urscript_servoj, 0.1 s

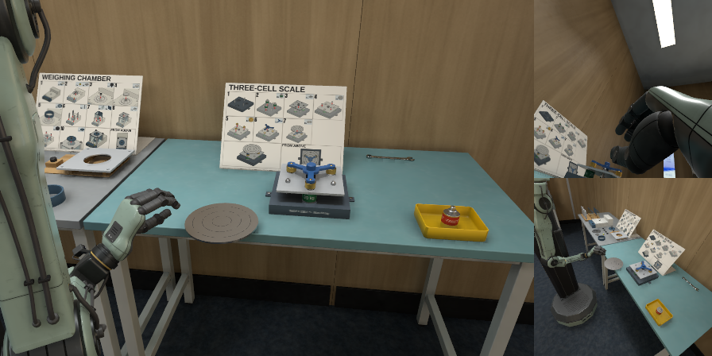R joints -104 -17 88 57 85 -56, 218 368 931, 79 60 -14, 19 -3 98, 20, tips 20 36 148, 27 76 150, 5 76 150, -16 76 146. Torso joints 675. Base. Camera 300 -480 1405, 18 88 -44, 98 -20 0
servoj([-1.8203, -0.2979, 1.5285, 0.9980, 1.4805, -0.9705])
rq_move(210)
set_thumb([0.020, 0.036, 0.148])
set_index([0.027, 0.076, 0.150])
set_middle([0.005, 0.076, 0.150])
set_ring([-0.016, 0.076, 0.146])
set_torso([0.675])
set_base([0.000, 0.000, 0.0000])

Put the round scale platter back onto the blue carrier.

servoj([-1.8761, -0.2573, 1.3728, 1.0762, 1.7086, -1.0575])
set_thumb([0.020, 0.036, 0.149])
set_index([0.028, 0.076, 0.150])
set_ring([-0.016, 0.077, 0.146])
set_base([0.000, 0.000, -0.0004])
